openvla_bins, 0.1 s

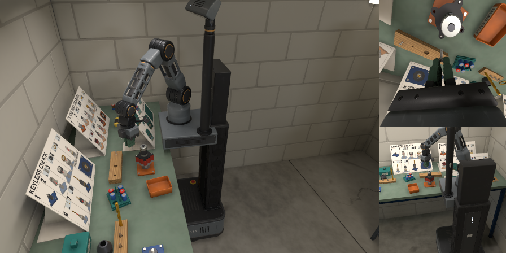R -292 81 1219, -2 85 53, 78 35 -52, 8. Base. Camera 915, 1 -84 -54

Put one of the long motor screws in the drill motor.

140 128 123 128 128 128 0 128 128 128
